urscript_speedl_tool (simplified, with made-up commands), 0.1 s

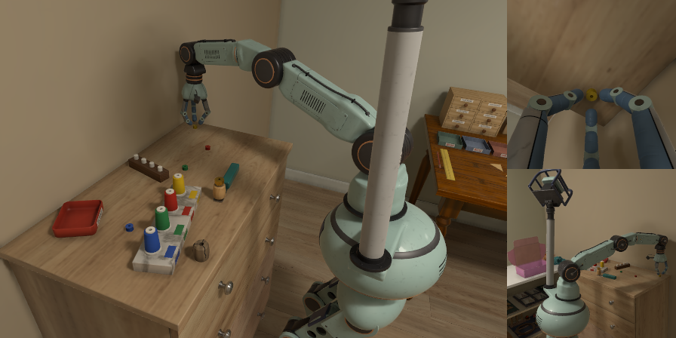R -192 529 1199, -1 100 0, -96 -1 27, 27, tips 0 -22 147, 19 11 147, -19 11 147. Base. Camera 563, 3 52 85, 100 -6 0

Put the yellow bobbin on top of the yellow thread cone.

speedl(in_tool([-0.008, 0.005, 0.054, 0.05, -0.07, 0.00]), a=5)
rq_move(206)
set_thumb([0.000, 0.000, 0.000])
set_index([0.000, 0.000, 0.000])
set_middle([0.000, 0.000, 0.000])
set_base([0.000, 0.000, 0.00])
